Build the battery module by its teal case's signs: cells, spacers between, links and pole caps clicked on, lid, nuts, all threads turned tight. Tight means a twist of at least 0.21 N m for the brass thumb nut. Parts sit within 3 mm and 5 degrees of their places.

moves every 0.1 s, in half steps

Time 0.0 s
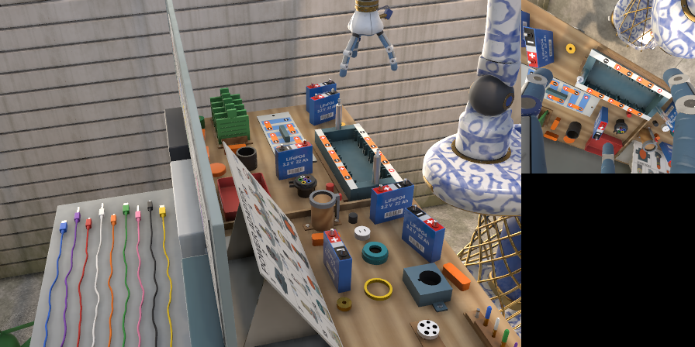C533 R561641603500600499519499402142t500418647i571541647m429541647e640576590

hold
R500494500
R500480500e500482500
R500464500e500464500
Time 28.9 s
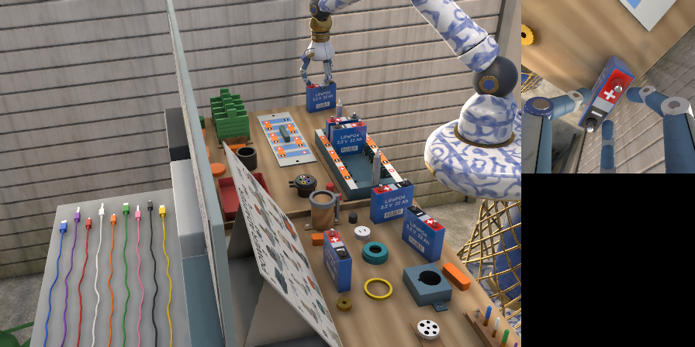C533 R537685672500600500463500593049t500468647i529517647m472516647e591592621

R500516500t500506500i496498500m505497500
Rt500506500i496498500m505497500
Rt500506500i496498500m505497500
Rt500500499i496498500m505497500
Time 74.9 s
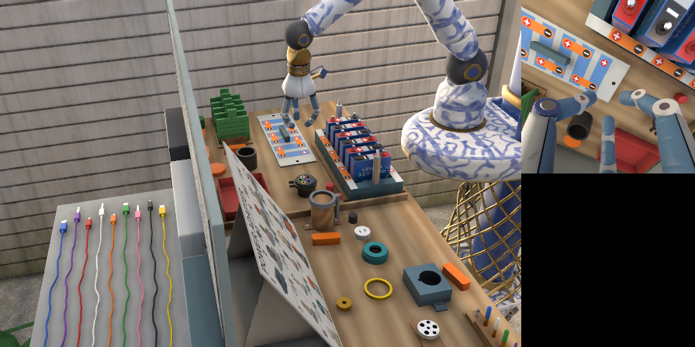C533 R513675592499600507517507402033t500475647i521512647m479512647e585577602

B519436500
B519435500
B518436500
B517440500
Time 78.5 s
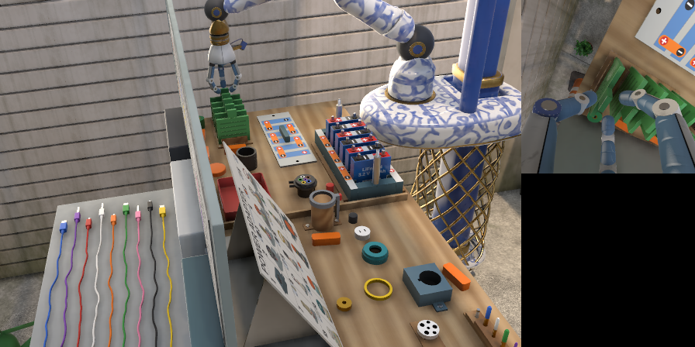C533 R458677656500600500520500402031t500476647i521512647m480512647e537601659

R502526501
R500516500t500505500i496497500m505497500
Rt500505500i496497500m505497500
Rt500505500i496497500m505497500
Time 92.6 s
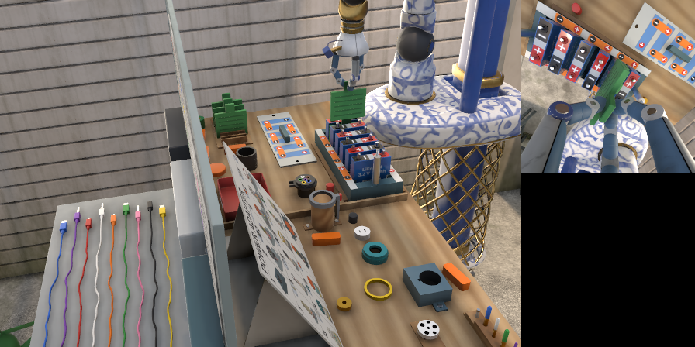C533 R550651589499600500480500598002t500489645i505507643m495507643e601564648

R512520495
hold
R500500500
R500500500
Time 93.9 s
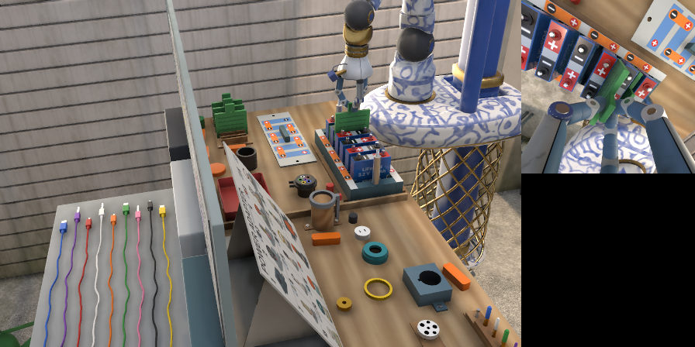C533 R552667588498600500480500598002t500489645i505507643m495507643e598565643

R499532502
R499530502
R500530500
R500530500
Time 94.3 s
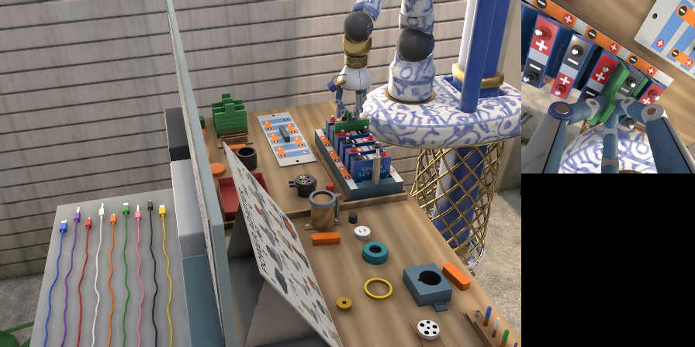C533 R552674588498600500480500598002t500489645i505507643m495507643e595566640

R502530501
R500528500
R500524500
R500514500
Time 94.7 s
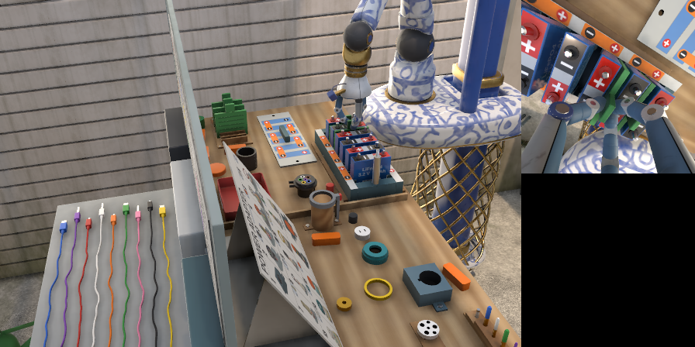C533 R552680588498600500480500598002t500489645i505507643m495507643e593567637

hold
hold
R500502500t500519489i481486484m519486484
R500504500t500501500i499500500m501500500
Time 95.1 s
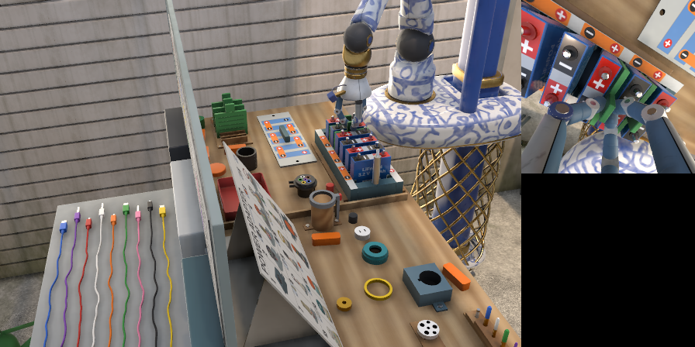C533 R552680588498600500480500598003t500489645i505507643m495507643e593567637

Rt500499500i501500500m499500500
R500502500t500498500i501500500m499500500
R500500500t500497500i501499499m499499499
R500494500t500497500i502500499m498500499
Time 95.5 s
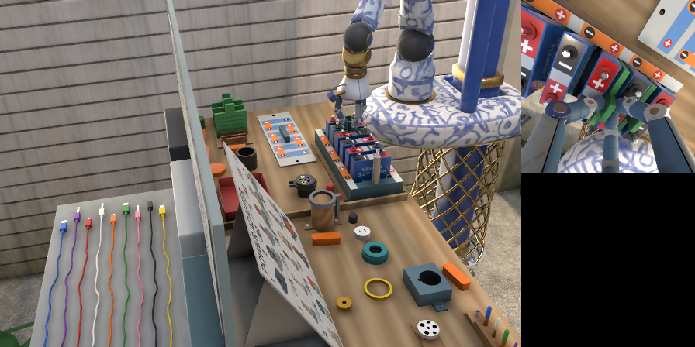C533 R552680588498600500480500598008t500486645i507509644m493509644e593567637

R500480500t500493501i506501501m493501501
R497466501i505500502m494500502
R482456509t500491501i511503503m489503503
R459456517i509503502m491503502
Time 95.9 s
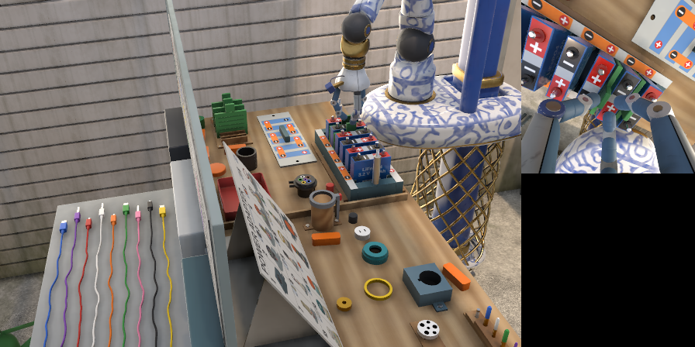C533 R549673589498600500480500598022t500478646i515510646m485510646e595566640

R430462531i508503501m492503501
R406472542t500498500
R394482549501500498500
R390490551
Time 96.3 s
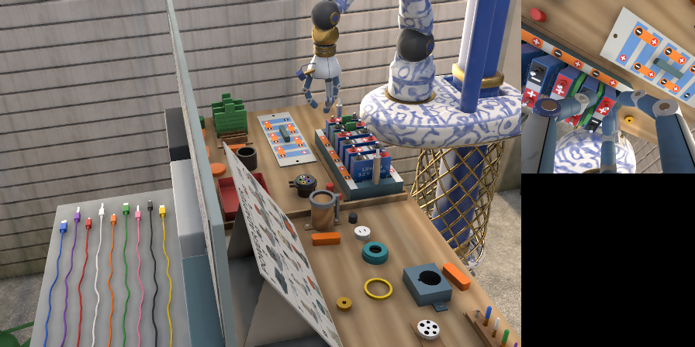C533 R530667598500600500479500598033t500475646i521513646m479513646e590567640

R387496552i501500500
R387498552
R388500550
R388500550
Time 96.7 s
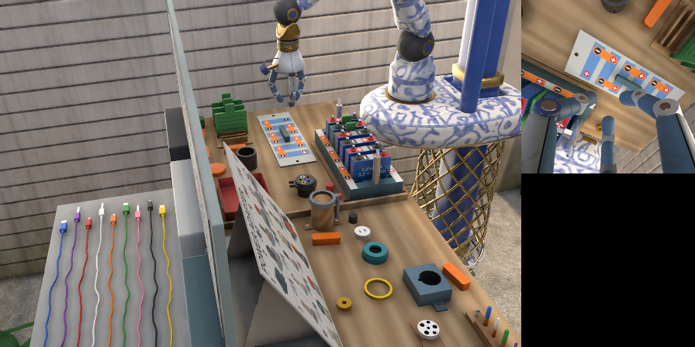C533 R506667609500600500479500598033t500475646i521513646m479513646e577571636

R388502550
R388502550
R390502551
R390502551
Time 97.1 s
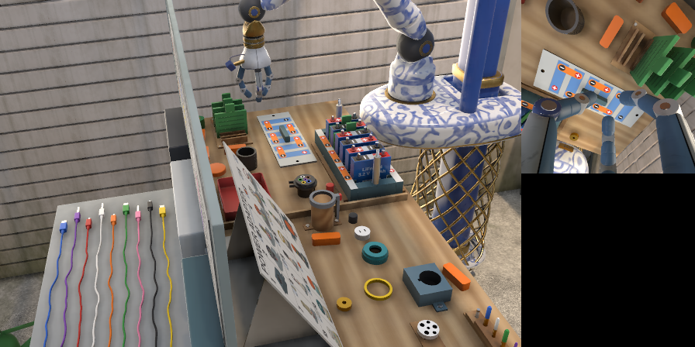C533 R483667620500600500479500598033t500475646i521513646m479513646e561580635

R396502548500502500500
R409502541
R433502529
R457500518
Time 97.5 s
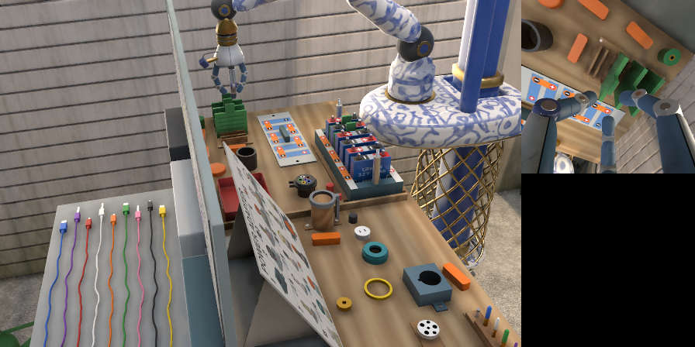C533 R465667628501600500480500598033t500475646i521513646m479513646e546593637

R478500509
R492500503
hold
hold
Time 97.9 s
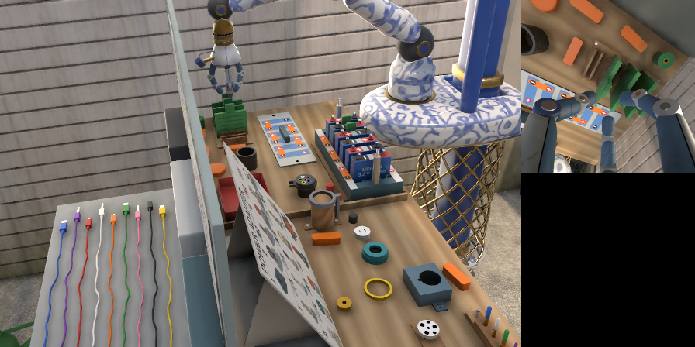C533 R464667628500600500480500598033t500475646i521513646m479513646e543595638

hold
R500510500
R500522500500498500500
R498530499
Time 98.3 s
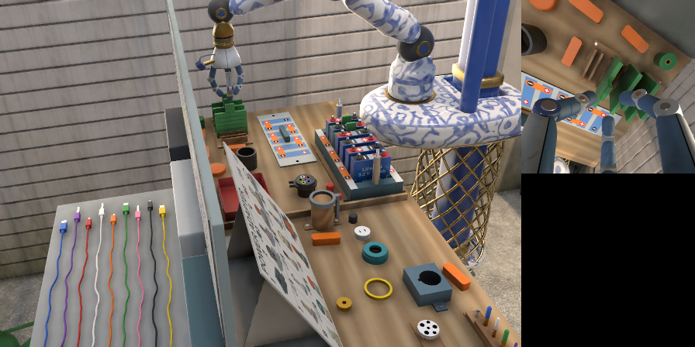C533 R464670628500600500479500598033t500475646i521513646m479513646e543596637

R498532499
R500534500
R500532500t500503500i498499500m502499500
R500528500t500505500i497498500m504498500
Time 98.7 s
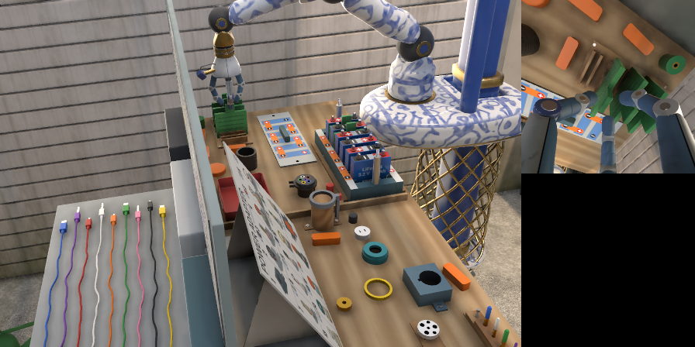C533 R463677628500600500479500598032t500477646i521512646m479512646e542597637

R500524500i497498500
R500516500t500505500i496498500m504497500
Rt500505500i496498500m504497500
Rt500505500i496498500m504497500
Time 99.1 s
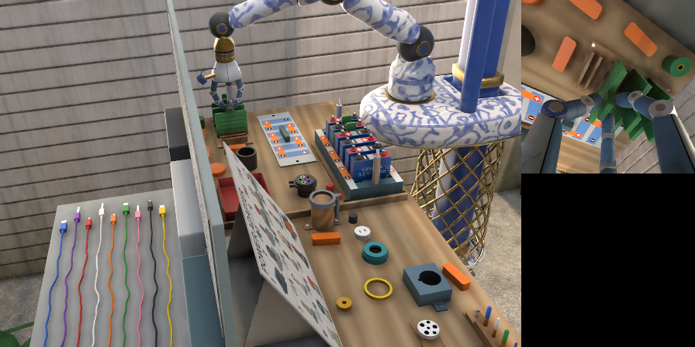C533 R463680628500600500479500598020t500483647i517510646m484509646e541598637

Rt500505500i496498500m504498500
Rt500505500i496498500m504498500
Rt500505500i496498500m504498500
Rt500499500i499499500m500499500
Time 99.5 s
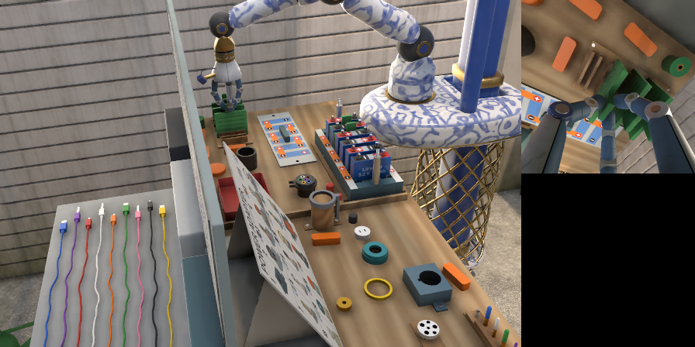C533 R463680628500600500479500598013t500487647i513509647m487508647e541598637

Rt500514492i483489489m517489489
Rt500527481i468481473m532480472
Rt500536471i462477459m539476458
Ri469478467m532477465
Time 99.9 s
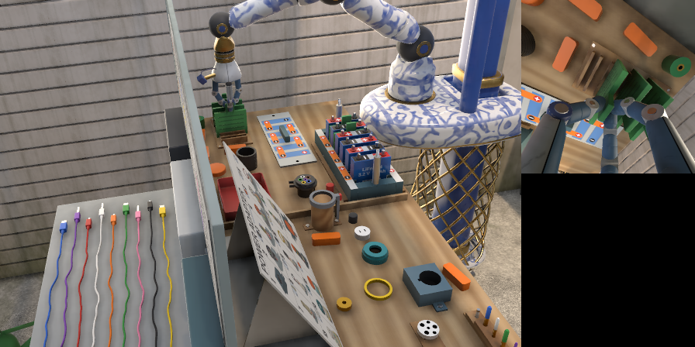C533 R463680628500600500479500598002t500489645i505507642m495507643e541598637

Rt500535473i468478465m533477463
R502496501t500533474m533477463
R500482500
R500464500
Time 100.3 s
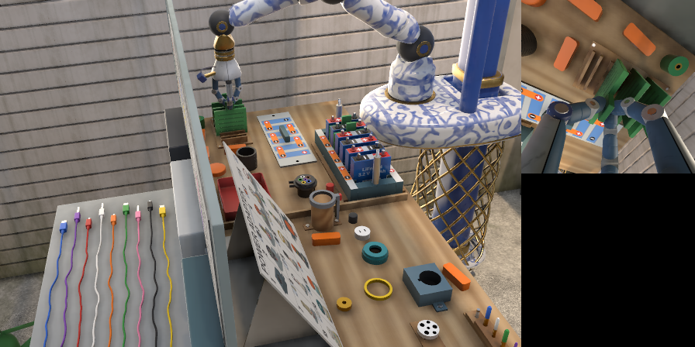C533 R463678628500600500479500598002t500489645i505507642m495507643e542598637

R500450500
R501444498
R505450494
R513460484
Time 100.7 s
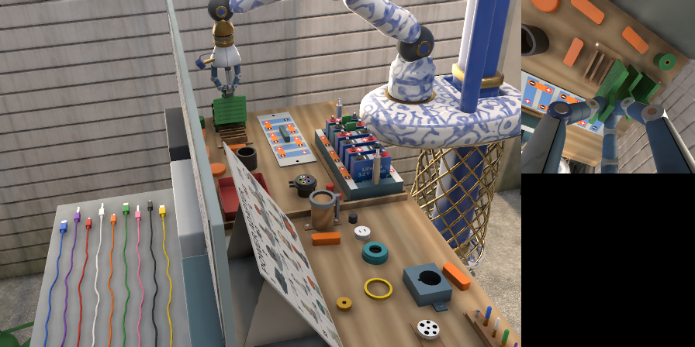C533 R464667627500600500479500598002t500489645i505507642m495507643e543595637

R531470462
R552476439
R570476421
R584472413
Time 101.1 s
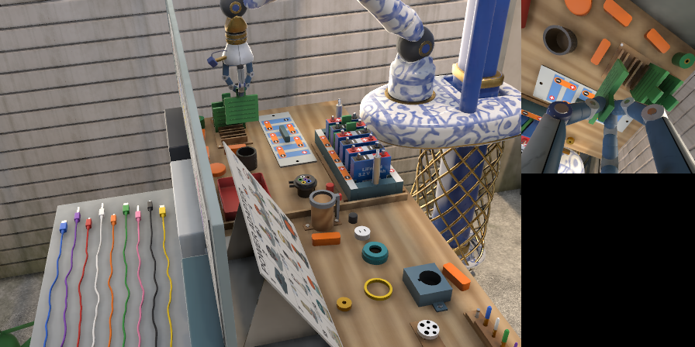C533 R476662614500600500479500598002t500489645i505507642m495507643e552588633

R593470413500500500500
R596470419
R599470425
R607472429
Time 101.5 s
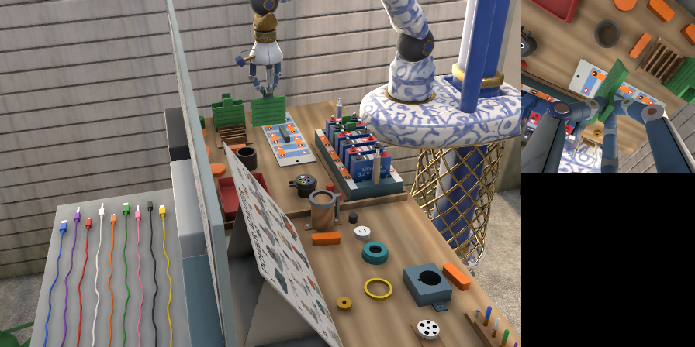C533 R494657599499600500479500598002t500489645i505507642m495507643e567578629

R610472435
R611474443
R614476449
R619478453
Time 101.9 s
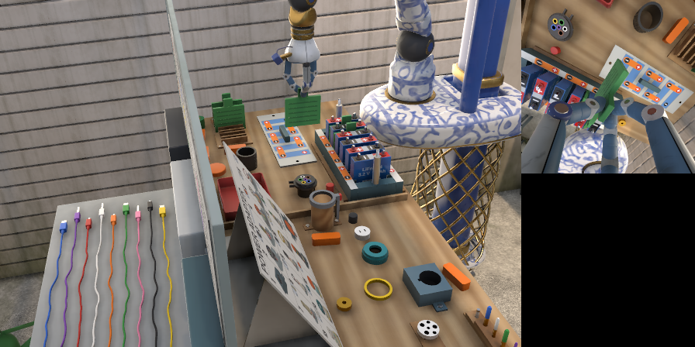C533 R520651585499600500479500598002t500489645i505507642m495507643e582571632

R622482460
R623488467
R617498475
R604506482
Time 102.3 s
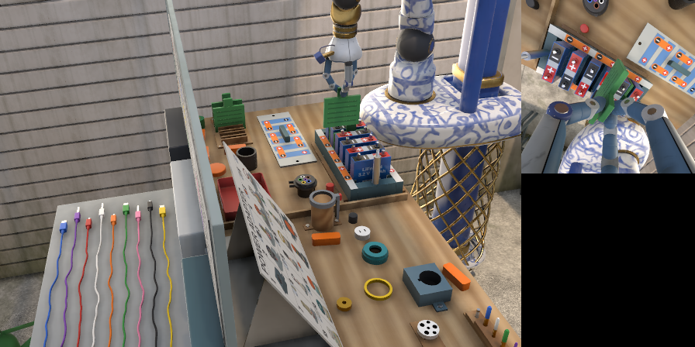C533 R546650579499600500479500598002t500489645i505507642m495507643e595566638

R574518489
R539524493
R515518497
hold
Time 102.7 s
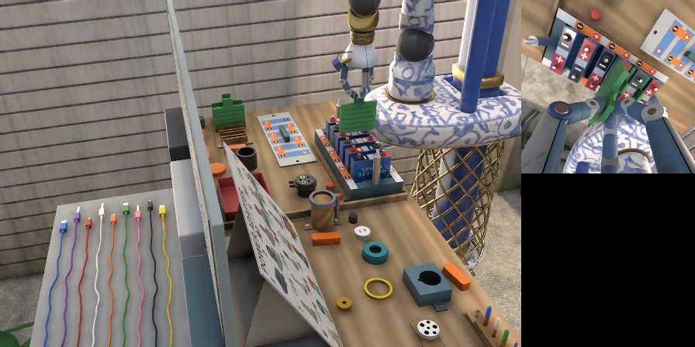C533 R554653577499600500479500598002t500489645i505507642m495507643e598565640

hold
hold
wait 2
R499514502500498500500
R499528502500496500500
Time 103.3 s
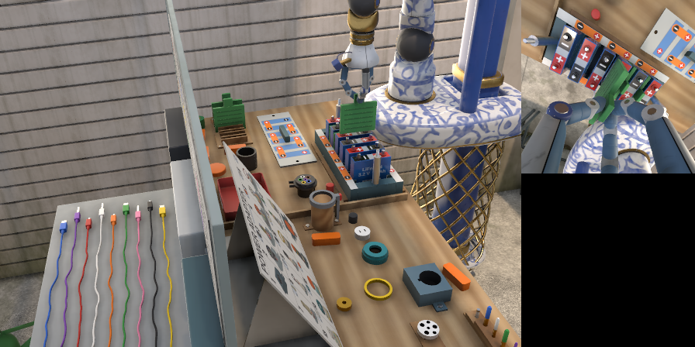C533 R553654578500600500479500598002t500489645i505507642m495507643e598566640

R499540502
R500546500
R502548501
R500544500
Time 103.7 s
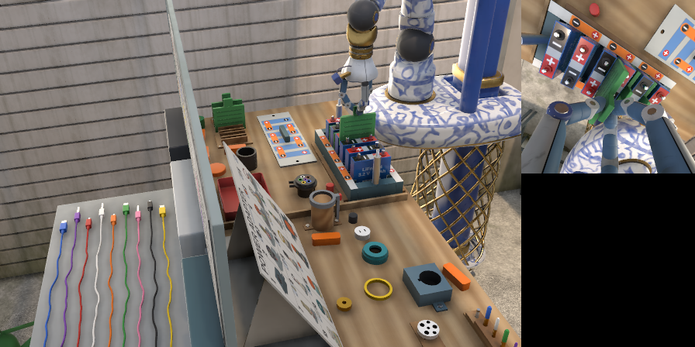C533 R553664578500600500478500597002t500489645i505507642m495507643e596566637

R500540500
R500534500
R502530501
R500528500
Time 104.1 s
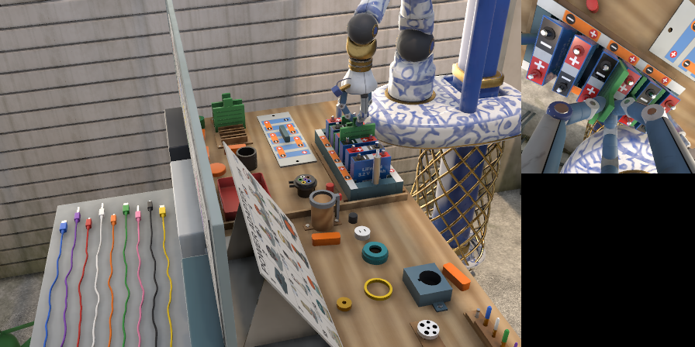C533 R553672578500600500478500598002t500489645i505507642m495507643e594567634

R500528500
R499530502
R499528502
R500524500
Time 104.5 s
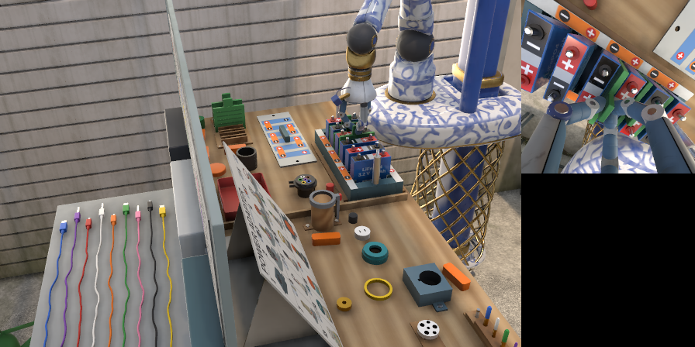C533 R553678578500600500478500598002t500489645i504507642m495507643e592568631

R502514501
hold
R500500500
hold
Rt500526482i475482476m527481474
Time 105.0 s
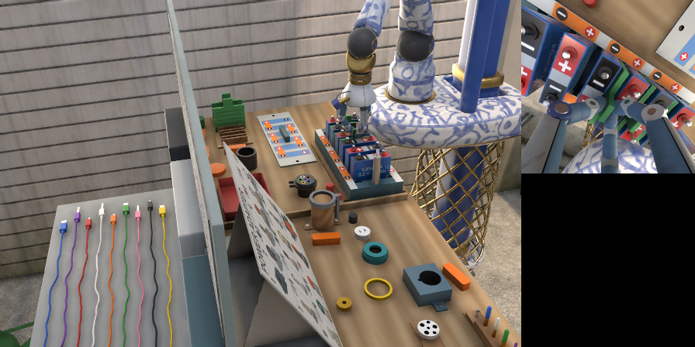C533 R553680578500600500478500598002t500489645i504507642m495507643e591569630

R500500500t500510495i490493493m511493493
Rt500499500i500500501m500500501
Rt500499500i501501500m499501500
Rt500499499i501501499m499501499
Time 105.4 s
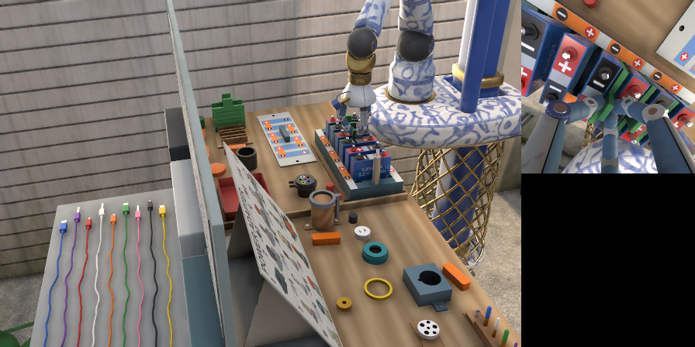C533 R553680577500600500478500598007t500486646i506508644m493508644e591569630

R500496500t500499499i501501499m499501499
R500490500t500496499i504501500m495502500
R500478500t500494501i507501503m493502502
R496466503i507501503m493501502
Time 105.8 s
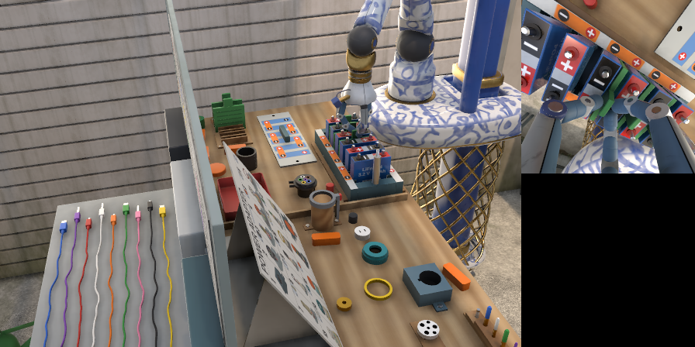C533 R553678577500600500478500598014t500483645i510509643m489510644e592568631

R483458511t500493501i511503503m490503502
R463458524
R436464541i507502501m494502501
R414474557t500498501
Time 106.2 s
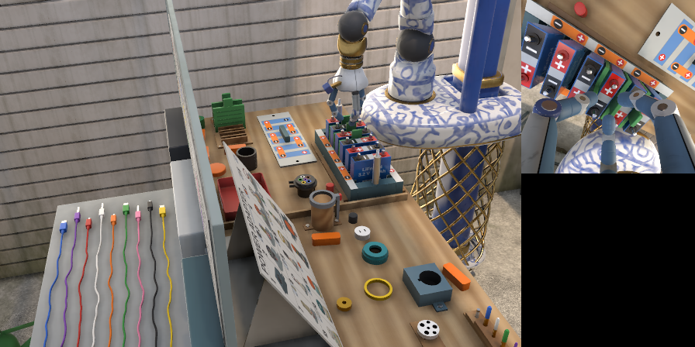C533 R546669582500600500478500597030t500476646i520512646m480512646e592567635

R401482566
R398490566
R397494568m499500500
R397498568502502501500
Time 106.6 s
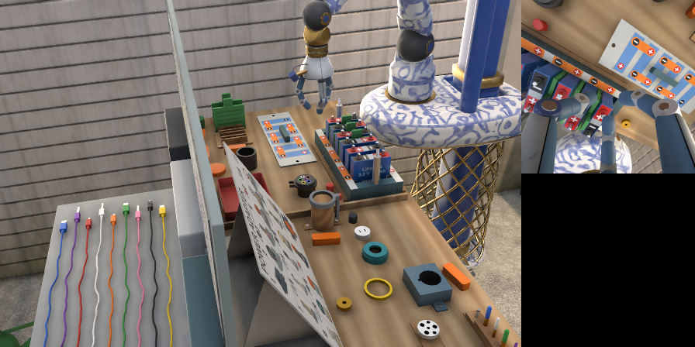C533 R525667596500600499478501597033t500475647i521512646m479512646e585569636

R396498570
R397500568
R398502566
R397502568
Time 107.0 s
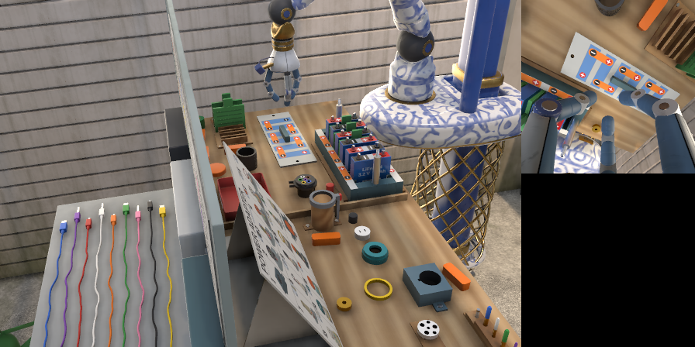C533 R506666609501600500479500598033t500475647i521512646m479512646e573573635

R397502568499502502500
R398502566
R398502566
R398502566
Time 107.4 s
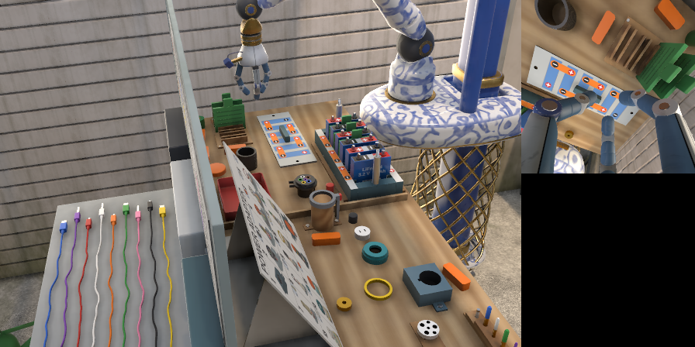C533 R481667625501600499479501598033t500475647i521512646m479512646e558582636

R404502563
R418502554501502503500
R439502540
R459500526
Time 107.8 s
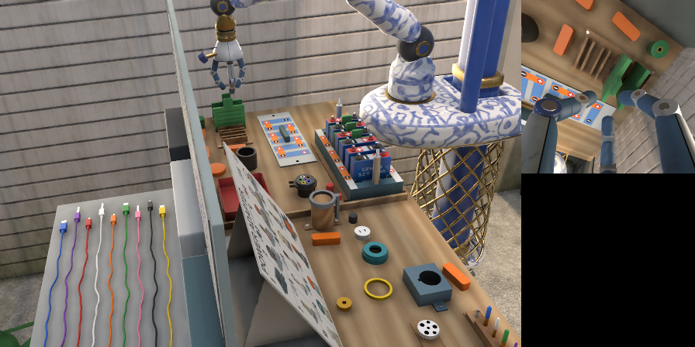C533 R464667636500600500480500598033t500475647i521512646m479512646e544594640

R479500514
hold
R500500500500500500500
hold
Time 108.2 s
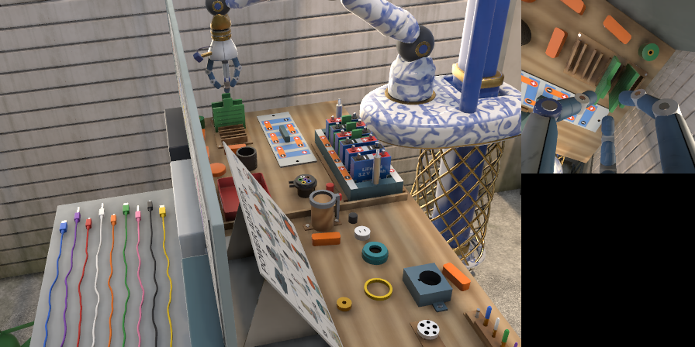C533 R461667638500600500480500598033t500475647i521512646m479512646e542597641

hold
R503510499
R503522499
R501530498500498500500
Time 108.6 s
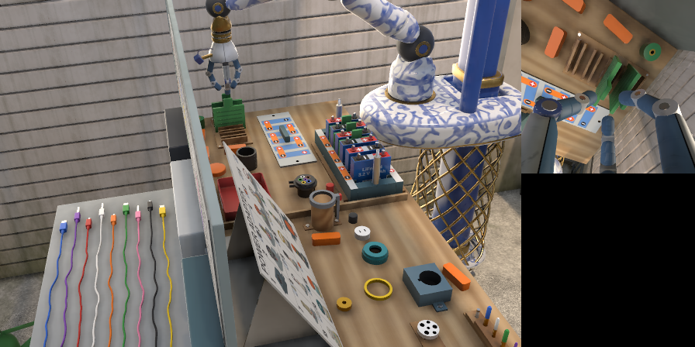C533 R461669638500600500480500598033t500475647i521512646m479512646e542597641

R500532500
R500534500
R500532500t500504499i498499500m502499500
R500530500t500506499i496498500m504498500
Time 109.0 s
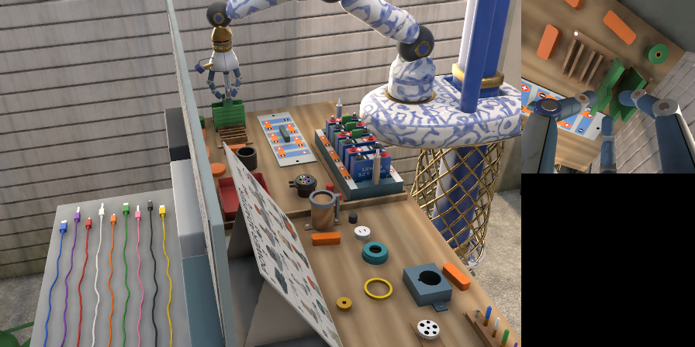C533 R461676638500600500479500598032t500476647i521512646m479512646e540598641

R503526499t500506500
R500516500t500504500i496498500m504498500
Rt500504500i496498500m504498500
Rt500505500i496498500m504498500
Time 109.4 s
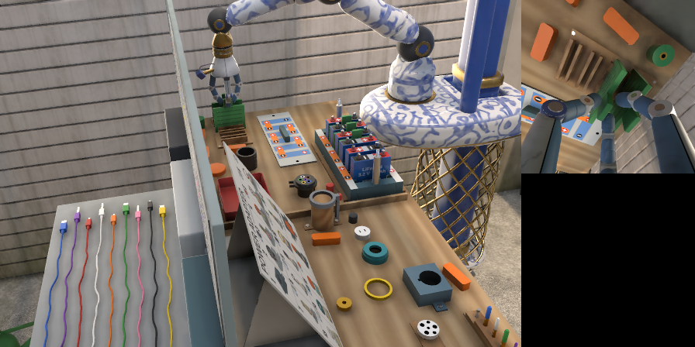C533 R461680638500600500479500598022t500482646i517510647m483510646e540599640

Ri496497500m504498500
Rt500504500i496497500m504498500
Rt500505500i496497500m504497500
Rt500500499i500500499m504497500
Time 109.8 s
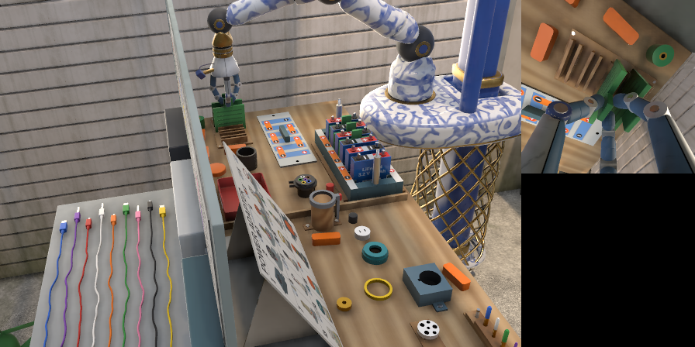C533 R461680638500600500479500598014t500486647i513508647m487508647e540599640

Rt500499500m505497500
Ri500500499m505496499
Rt500508497i491495496m508495495
Rt500524487i474485482m524485481
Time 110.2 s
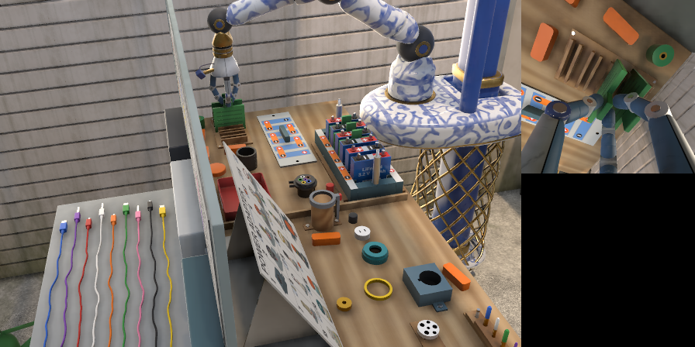C533 R461680638500600500479500598011t500485647i512507646m491506647e540599640

Rt500535475i463478465m535479464
R502496501t500537471i466477463m535476460
R502482501
R500464500i467477462m535476459
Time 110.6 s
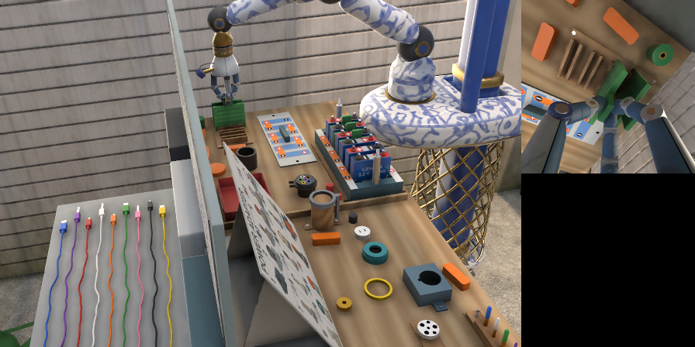C533 R461679638500600500479500598002t500489646i505506643m495506644e540598640

R500450500t500534473
R499442497
R504444493
R511452483
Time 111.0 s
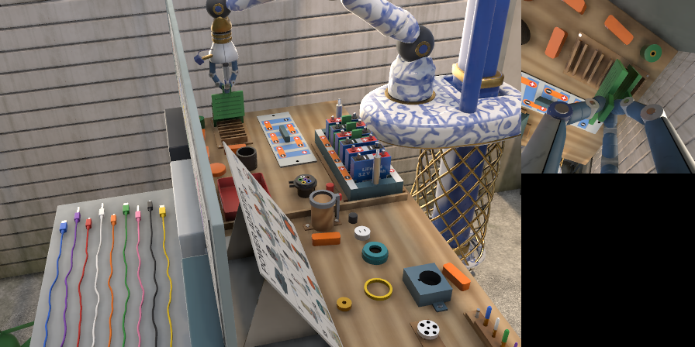C533 R462668637500600500479500598002t500489645i505506643m495506644e542596641

R528462458
R546468434
R563472413
R574472405
